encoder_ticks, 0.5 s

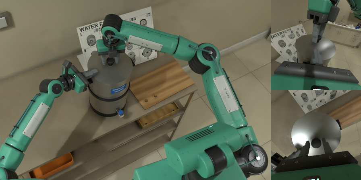R joints 106 2 -90 61 -77 98 -113, 663 61 338, 1 0 -100, -13 -99 0, 44. L joints 71 56 -64 105 122 -38 138, 637 140 320, 32 -90 -29, -94 -33 0, 0. Torso joints 639. Base. Camera -99 349 1374, 48 -27 -84, -36 -93 10
3253,2075,1028,2740,1171,3165,763,44,2854,2683,1319,3240,3441,1615,3618,0,639,0,0,2048

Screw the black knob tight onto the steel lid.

3245,2074,1043,2738,1159,3173,530,44,2856,2680,1312,3237,3435,1610,3624,0,638,0,0,2048
